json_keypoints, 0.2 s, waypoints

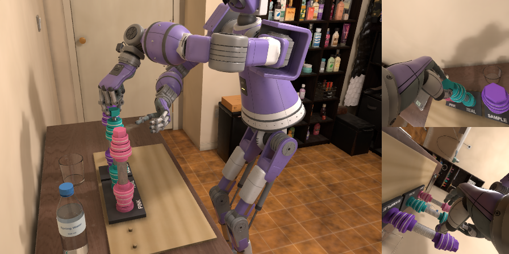R 458 65 177, 88 44 -15, -45 89 0, 67, tips 15 6 124, 21 88 126, 4 87 125, -13 88 122. L 579 194 302, 0 0 -100, -82 -57 0, 15, tips 16 -26 124, 16 -67 125, 7 -45 63, -10 -43 55. Base. Camera 666 1133 677, -30 -85 -42, -95 32 3
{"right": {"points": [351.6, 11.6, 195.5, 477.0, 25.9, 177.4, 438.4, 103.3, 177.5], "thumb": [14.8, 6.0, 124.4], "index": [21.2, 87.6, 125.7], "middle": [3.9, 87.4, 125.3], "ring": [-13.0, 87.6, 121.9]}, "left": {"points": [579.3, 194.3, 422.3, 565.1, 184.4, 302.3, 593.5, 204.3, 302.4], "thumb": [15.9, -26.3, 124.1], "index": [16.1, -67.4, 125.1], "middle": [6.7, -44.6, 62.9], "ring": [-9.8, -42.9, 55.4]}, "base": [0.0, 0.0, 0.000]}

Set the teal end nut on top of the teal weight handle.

{"right": {"points": [351.5, 11.6, 195.8, 476.9, 25.9, 177.4, 438.4, 103.1, 177.4], "thumb": [14.9, 6.1, 124.0], "index": [21.2, 87.7, 125.3], "middle": [3.9, 87.7, 125.3], "ring": [-13.0, 86.9, 121.9]}, "left": {"points": [578.9, 195.4, 418.7, 570.7, 189.6, 298.7, 587.3, 201.3, 298.7], "thumb": [18.0, -46.3, 118.0], "index": [18.4, -48.3, 119.0], "middle": [6.7, -44.6, 62.8], "ring": [-9.8, -42.1, 56.2]}}
